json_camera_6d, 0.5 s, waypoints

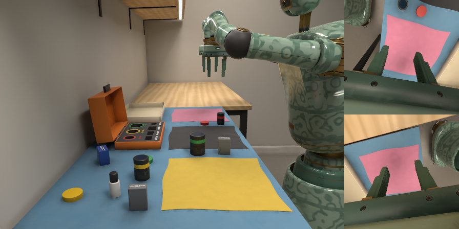R 195 -231 1321, 2 97 24, 100 -1 -4, 49. L 189 -174 1104, 1 97 23, -100 0 3, 49. Base. Camera 1087, -3 -97 -24
{"right": {"position": [0.195, -0.231, 1.321], "rotation": [0.035, -0.242, 0.970, 0.999, -0.012, -0.039], "gripper": 0.049}, "left": {"position": [0.189, -0.174, 1.104], "rotation": [-0.033, 0.234, -0.972, -0.999, 0.000, 0.034], "gripper": 0.049}, "base": [0.000, 0.000, 0.000]}

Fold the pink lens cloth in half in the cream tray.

{"right": {"position": [0.194, -0.231, 1.321], "rotation": [0.035, -0.242, 0.970, 0.999, -0.012, -0.039], "gripper": 0.049}, "left": {"position": [0.188, -0.174, 1.104], "rotation": [-0.033, 0.235, -0.971, -0.999, 0.000, 0.034], "gripper": 0.049}, "base": [0.046, 0.002, 0.000]}
